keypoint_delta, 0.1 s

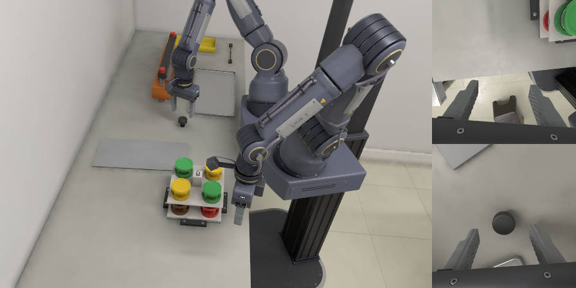R -56 890 1227, 1 100 0, -90 1 43, 65. L 127 780 664, 0 100 0, 25 0 97, 66. Base. Camera 962, 5 65 76, 100 -8 0

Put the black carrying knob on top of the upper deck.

R501503500498501500498500500 L500500500500500500500500500 B500500500
